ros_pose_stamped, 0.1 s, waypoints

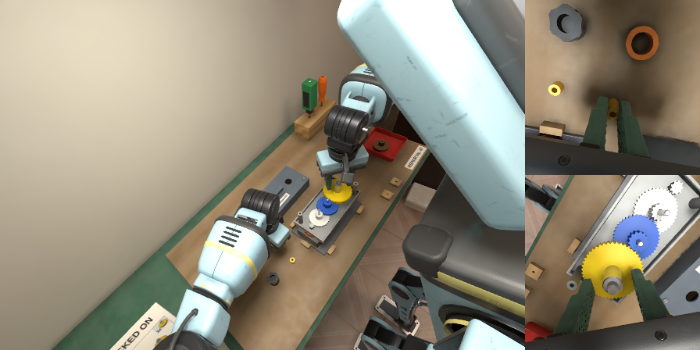R 380 -47 146, -1 1 -100, 65 76 0, 44. L 452 173 47, 1 0 -100, 100 -1 1, 13. Base. Camera 209 320 706, 51 -37 -78, -74 -65 -17
right_pose: {position: {x: 0.3803, y: -0.0470, z: 0.1458}, orientation: {x: -0.345, y: -0.938, z: -0.003, w: 0.004}}
right_gripper: {position: 0.0443}
left_pose: {position: {x: 0.4519, y: 0.1734, z: 0.0471}, orientation: {x: 0.709, y: 0.705, z: 0.003, w: 0.001}}
left_gripper: {position: 0.0128}
base: {forward: 0.0000, left: 0.0000, turn_left: 0.000}

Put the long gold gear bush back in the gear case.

right_pose: {position: {x: 0.3809, y: -0.0474, z: 0.1642}, orientation: {x: -0.342, y: -0.940, z: 0.000, w: 0.003}}
left_pose: {position: {x: 0.4513, y: 0.1712, z: 0.0720}, orientation: {x: 0.707, y: 0.707, z: 0.001, w: 0.001}}
left_gripper: {position: 0.0002}
base: {forward: 0.0003, left: 0.0003, turn_left: -0.001}
